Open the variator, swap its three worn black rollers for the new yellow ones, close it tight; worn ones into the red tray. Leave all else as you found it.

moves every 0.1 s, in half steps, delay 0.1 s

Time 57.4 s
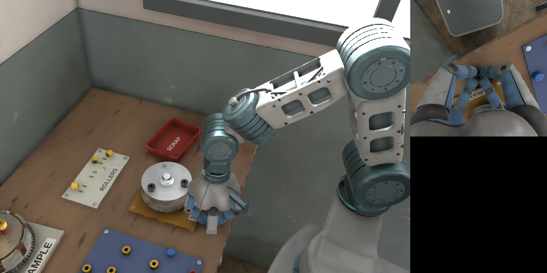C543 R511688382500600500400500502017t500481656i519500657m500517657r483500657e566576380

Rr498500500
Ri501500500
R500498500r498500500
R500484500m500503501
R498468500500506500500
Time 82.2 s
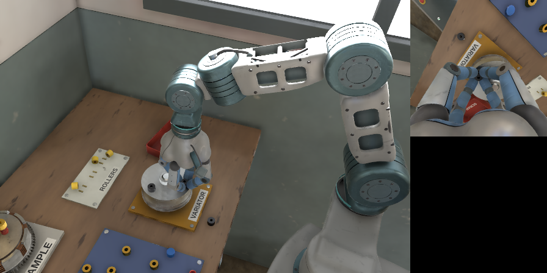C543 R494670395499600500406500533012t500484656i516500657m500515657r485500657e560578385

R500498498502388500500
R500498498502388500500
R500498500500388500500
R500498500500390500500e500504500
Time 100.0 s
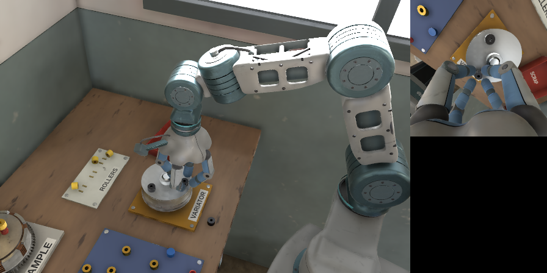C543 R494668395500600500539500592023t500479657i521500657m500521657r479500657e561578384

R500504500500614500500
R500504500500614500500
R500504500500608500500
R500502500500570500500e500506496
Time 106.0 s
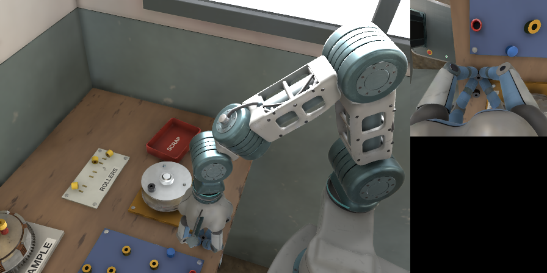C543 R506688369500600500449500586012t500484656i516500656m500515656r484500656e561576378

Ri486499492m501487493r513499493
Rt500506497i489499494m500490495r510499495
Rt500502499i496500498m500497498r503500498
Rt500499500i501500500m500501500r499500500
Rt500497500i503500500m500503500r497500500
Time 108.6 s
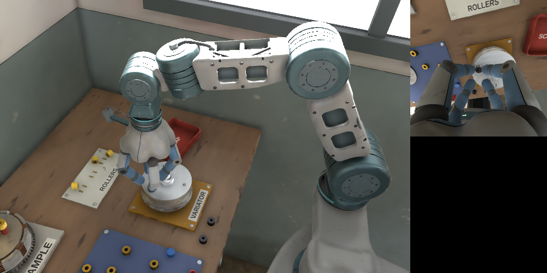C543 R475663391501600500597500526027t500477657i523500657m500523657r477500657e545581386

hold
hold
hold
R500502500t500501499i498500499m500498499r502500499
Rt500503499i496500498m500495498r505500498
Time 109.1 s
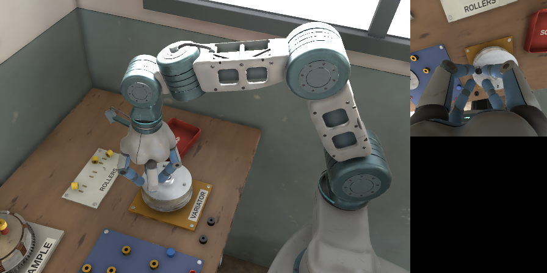C543 R476664391500600500597500523027t500477657i523500657m500523657r477500657e545581386

R500504500t500501500i499500500m500499500r501500500
R500504500t500502500i497500499m500497499r503500499
R500504500
R500504500i497500499m500497499r503500499
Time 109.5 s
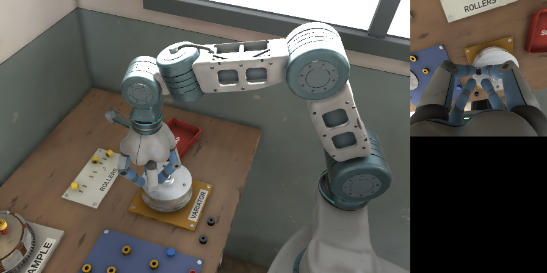C543 R476665391500600500597500523023t500479657i521500656m500520656r480500656e545581386

R500504500t500499500i501500500m500501500r499500500
R500504500t500501500i499500500m500499500r501500500
R500504500i499500500m500499500r501500500
R500504500
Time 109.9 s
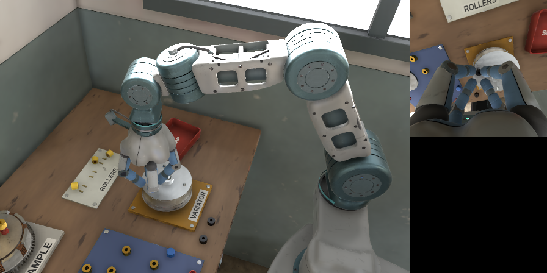C543 R475666391500600500597500523021t500479657i519500656m500519656r481500656e545582386

R500504500t500500501i501500502m500501502r499500502
R500504500t500501500i499500500m500499500r501500500
R500504500t500499500i503500501m500503501r497500501
R500504500t500500501i501500501m500501501r499500501
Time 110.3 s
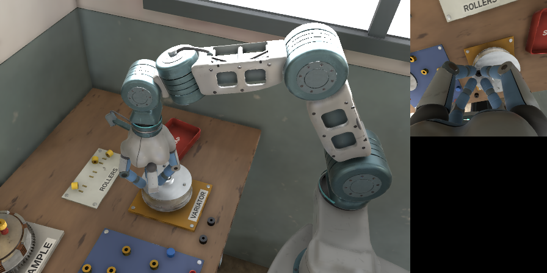C543 R475667391500600500597500523019t500481657i518500657m500519657r482500657e545582386

R500504500t500500501i501500501m500501501r499500501
R500504500
R500506500
R500508500
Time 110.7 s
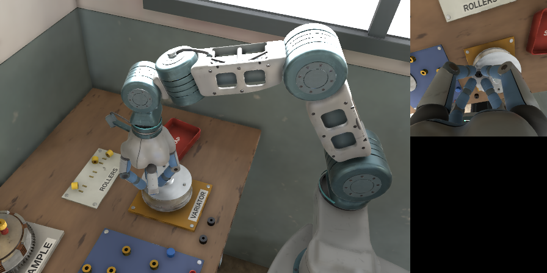C543 R475668391500600500597500523020t500481658i520500657m500520658r480500658e544582386

R500512500
R500516500
R500512500
hold
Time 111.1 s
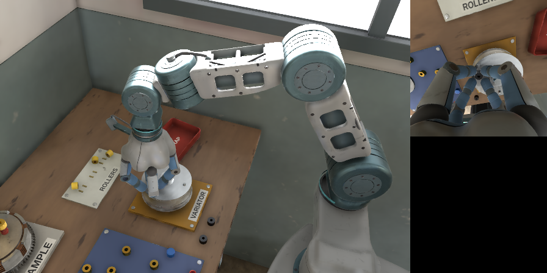C543 R475670391500600500597500523020t500481658i520500657m500520658r480500658e544582386

hold
Rt500503499i497500499m500497499r503500499
R500504500500498500500t500510495i486500493m500486493r514500493
R500504500500496500500t500518490i475500485m500474485r526500485
R500502500500494500500t500522486i468500478m500468478r532500478
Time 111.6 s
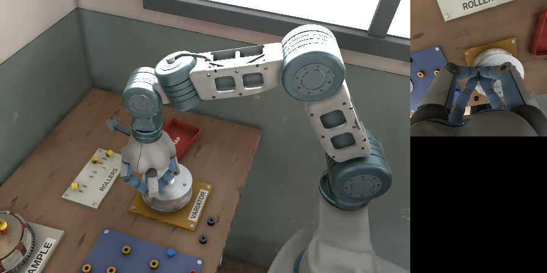C543 R475670391500600500597500524014t500484656i516500656m500517656r484500656e544583386

R500502500500488500500t500520488i470500479m500469479
R500500500500482500500i470500480r530500480
R500500500500468500500
R500500500500454500500
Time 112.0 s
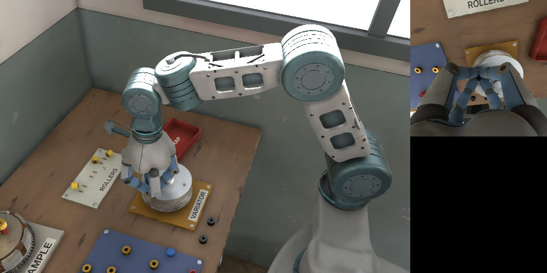C543 R475671391500600500594500534011t500485655i515500656m500516656r485500656e544583386

R500500500500428500500
R500500500500404500500
R500500500500394500500
R500500500500392502500e504506498
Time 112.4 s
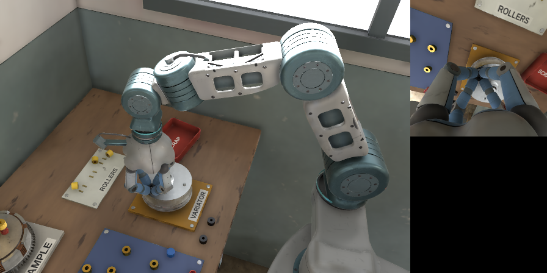C543 R476671391500600500562500579011t500485655i515500656m500516656r485500656e543582386

R500500500500390502500
R500500500500390500500
R500500500500390498500
R500500500500390500500
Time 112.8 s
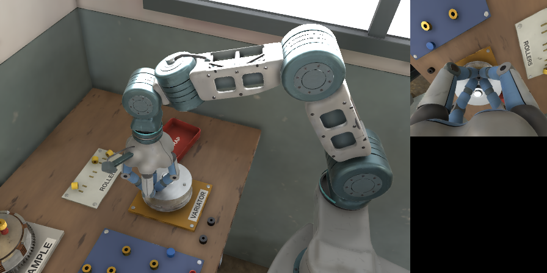C543 R476671391500600500479500598011t500485655i515500656m500516656r485500656e544582386

R500500500500390500500
R498500500500392500500
R498500500500392500500
R498500500500390500500e498504500
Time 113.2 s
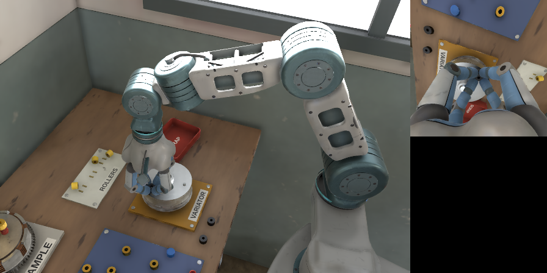C543 R476671391500600500422500562011t500485655i515500656m500516656r485500656e543581386

R498500500500390500500
R500500500500390500500
R498502500500392500500
R498500500500392500500
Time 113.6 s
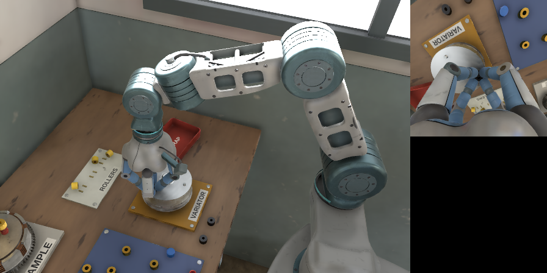C543 R476671391500600500401500488011t500485655i515500656m500515656r485500656e544581386

R500500500500390500500
R500502500500390500500e498504500
R500502500500392500500
R500500500502392500500
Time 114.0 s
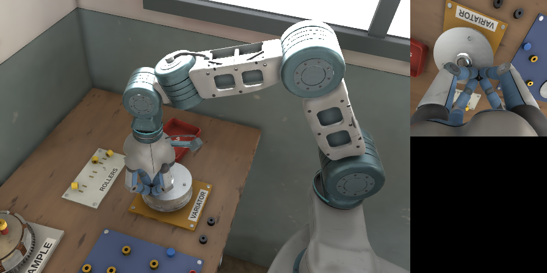C543 R476671391500600500438500422011t500485655i515500656m500516656r485500656e543581386

R500502500502390500500
R500502500500390500500
R500502500500390500500
R500502500500392500500e498506500
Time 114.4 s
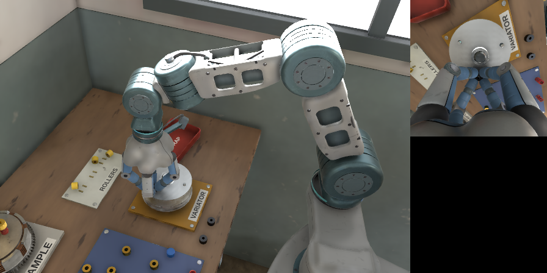C543 R476671391500600500512500401011t500485655i515500656m500516656r485500656e543580386

R500502500500392500500
R500502500500390500500
R500502500502390500500
R500502500502398500500t500518489r530500479
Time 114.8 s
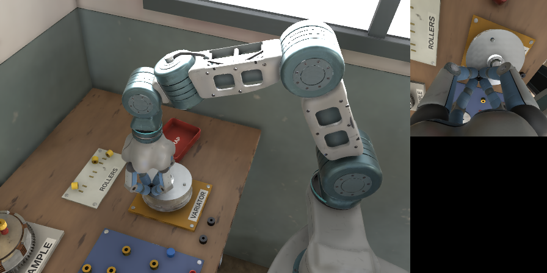C543 R475670391500600500584500446011t500485655i515500656m500516656r485500656e543581386

R500502500500434500500
hold
hold
hold
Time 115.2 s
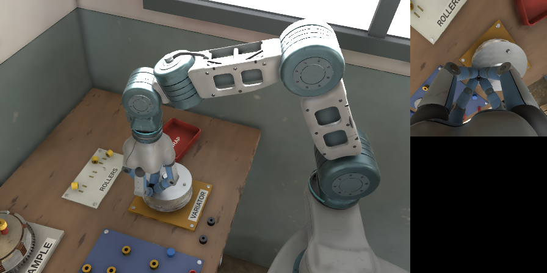C543 R475670391500600500596500473011t500485655i515500656m500515656r485500656e543580386

R500500500t500509495i484500491m500484491r516500491
R500500500500504500500t500499500i499500500m500499500r499500500
R500498500t500498500i502500500m500502500r498500500
R500496500500512500500
R500496500500546500500
R500494500500584500500
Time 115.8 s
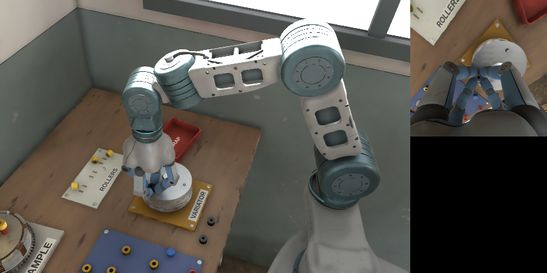C543 R475670391500600500595500469016t500483656i518500656m500518656r482500656e543580386

R500494500500604500500e502504498
R500496500500608500500
R502496500500608500500
R500498500500608500500t500498501i501500501m500501501r498500501
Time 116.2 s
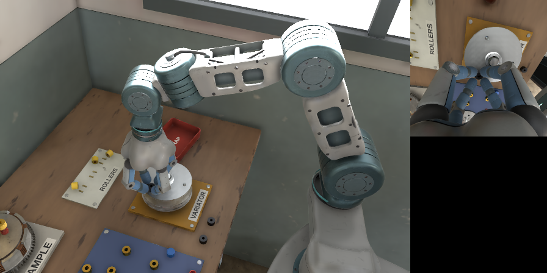C543 R476669391500600500555500417016t500483656i518500656m500518656r483500656e544580386

R500498500500608500500t500497501i503500501m500503501r497500501
R500498500500608500500t500496501e498504500
R498500500500608500500t500497501i503500501m500503501r497500501
R498500500500608500500
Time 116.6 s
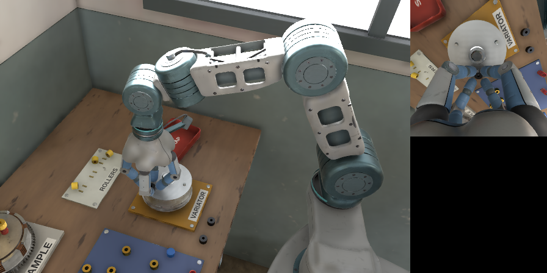C543 R476669391500600500471500404022t500480657i520500657m500520657r480500657e544580386

R500500500500608500500
R500500500498608500500e504508500
R500500500498608500500
R502500500500608500500
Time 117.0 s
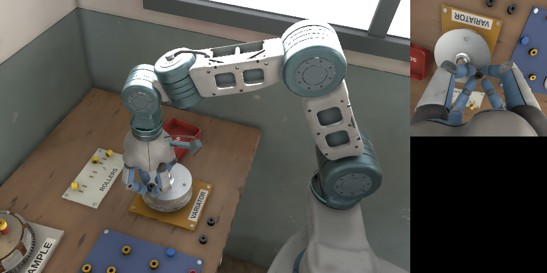C543 R475669391500600500417500444024t500479657i521500657m500521657r479500657e544581386

R500500500500608500500
R500500500500608500500
R502500500500608500500
R500500500500608500500
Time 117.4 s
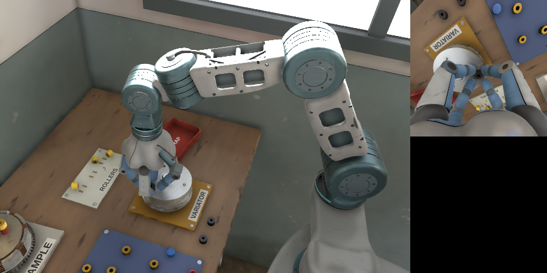C543 R476669391500600500402500518024t500479657i521500657m500521657r479500657e544581386

R500500500500608500500
R500500500500608500500e500504500
R500502500500608500500
R500504500500608502500
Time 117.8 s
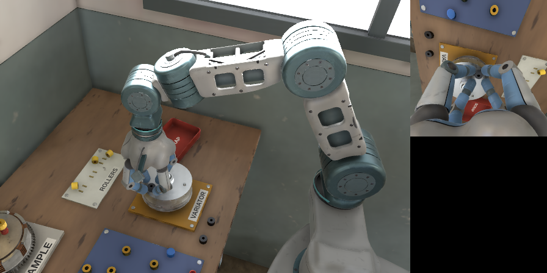C543 R476669391501600500451500587024t500479657i521500657m500521657r479500657e544581386

R500504500500608502500
R500504500500606500500e502508498
R500504500500606500500
R502504500500602500500
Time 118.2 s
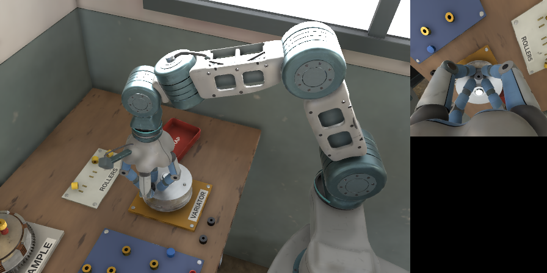C543 R475670391500600500525500597024t500479657i521500657m500521657r479500657e544582386

R498504500500566502500
hold
R502500500500504500500m500502501
R502500500m500503501
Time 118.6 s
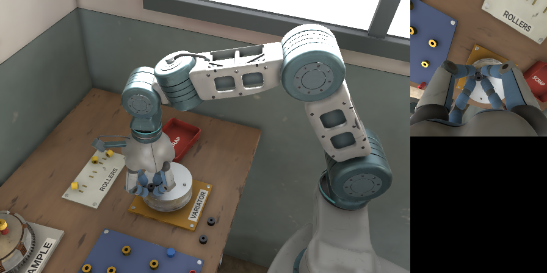C543 R475670391500600500560500580022t500479657i521500657m500520657r479500657e544582386

hold
Rt500504500i496500500m500497501r504500500
R502502500500498500500
R500502500500496500500t500504500i496500500m500497501r505500500
R500502500500496500500t500504500i496500500m500499500r504500500
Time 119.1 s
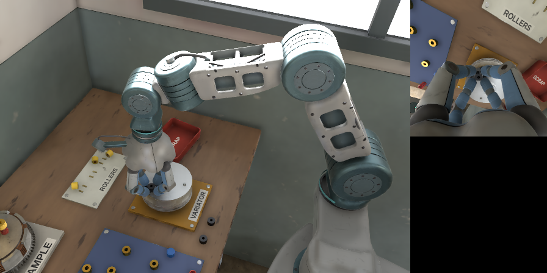C543 R476670391500600500560500580018t500481657i519500657m500518657r481500657e544582386

R500502500500474500500t500504498i493500496m500493496r507500496
R500502500500434500500t500509494i485500491m500484491r515500491
R500502500500404500500t500513492i478500487m500477487r521500487
R500500500500392500500i480500488m500479488
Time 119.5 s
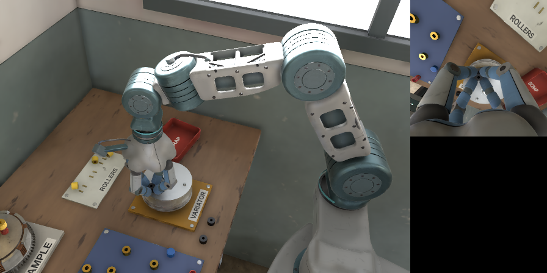C543 R476670391500600500532500595013t500484656i516500656m500516656r484500656e544582386

R498498500500392500500
R500498500500392500500r519500489e500504500
R500498500500392500500
R500498500500392500500
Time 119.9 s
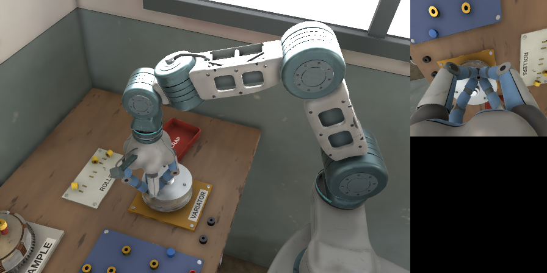C543 R476670391500600500456500590012t500484656i516500656m500515656r485500656e544582386

R500498500500392498500
R500498500500392500500
R500498500500392500500
R500498500500392500500e500504500
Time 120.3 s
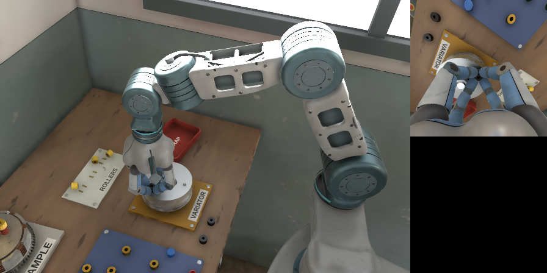C543 R476670391500600500410500543012t500484656i516500656m500515656r485500656e544581386

R500498500500392498500
R500498500500392500500
R500498500500392500500
R500498500500392500500
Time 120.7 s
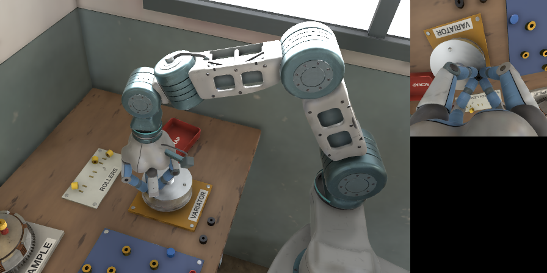C543 R475670391500600500406500467012t500484656i516500656m500515656r485500656e543581386

R500498500502392500500
R500498500502392500500
R500498500500392500500e504506498
R500498500500392500500
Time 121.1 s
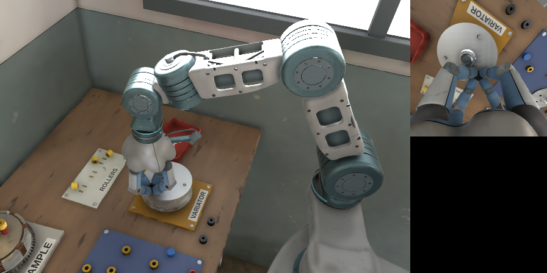C543 R476670391500600500456500410012t500484656i516500656m500515656r485500656e543580386

R500498500500392500500
R500498500500392500500
R500498500500392500500
R500498500500392500500
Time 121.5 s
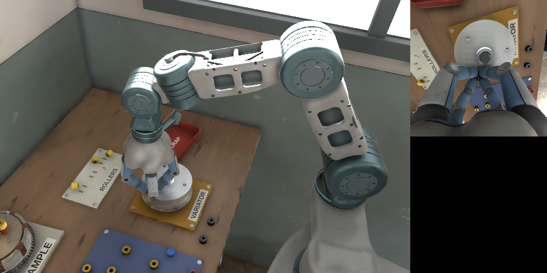C543 R476670391500600500541499409012t500484656i516500656m500515656r485500656e543581386

R500498500500392500500
R500498500500392502500
R500498500500416502500
R500498500500458500500
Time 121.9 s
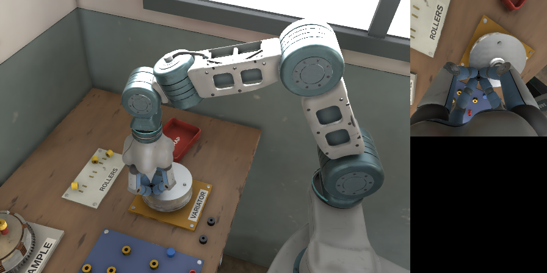C543 R476670391500600500589500454012t500484656i516500656m500515656r485500656e543580386

R500498500500488500500
Rt500509496i484500491m500483491r516500491
Rt500507497i487500493m500486493r513500493
Rt500505498i490500495m500490495r510500495
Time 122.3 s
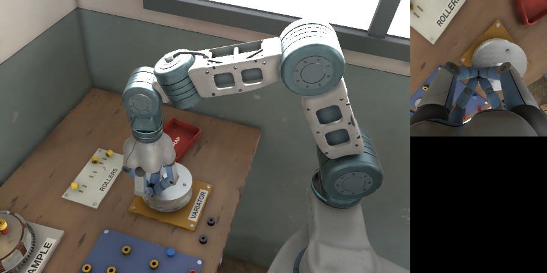C543 R476670391500600500596500472013t500484656i516500656m500515656r484500656e543580386

Rt500502499i496500498m500496498r503500498
R500498500500502500500t500499500i501500500m500501500r499500500
R500496500500504500500t500498500i502500500m500502500r498500500e500506500
R500494500500512500500e502506500
R500494500500546500500
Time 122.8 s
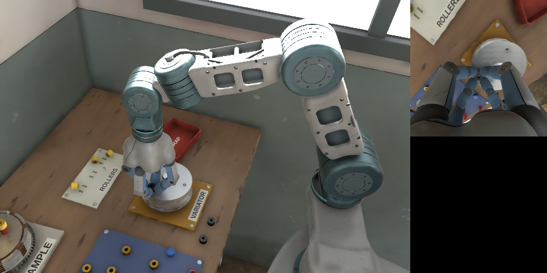C543 R476670391500600500595500468017t500482656i518500657m500518657r482500657e544581386

R500494500500582500500
R500496500500602500500t500501500
R500498500500608500500t500499500i501500500m500502500r499500500
R500498500500608500500i502500501r498500501
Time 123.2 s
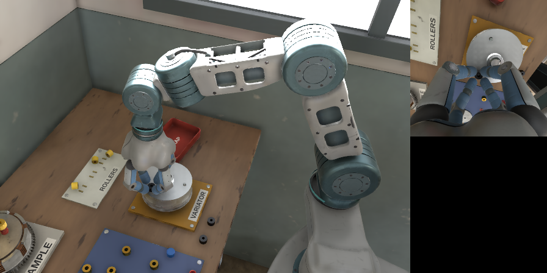C543 R476669391500600500563500422017t500482656i518500656m500518657r482500656e544580386

R500500500500608498500t500498501m500503501r497500501e500506498
R500500500500608498500t500498501i502500501
R500500500500608500500
R500500500500608500500
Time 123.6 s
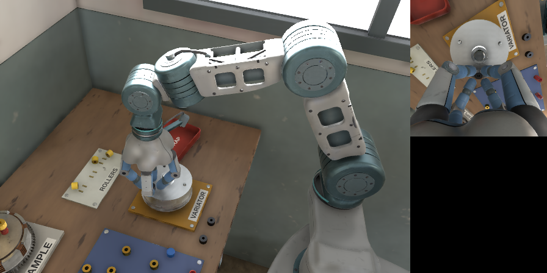C543 R476669391500600500490500400022t500480657i520500657m500520657r480500657e544581386

R500500500500608500500t500499500i501500500m500501500
R500500502500608500500
R500500500500606500500e504506498
R500500500500606500500
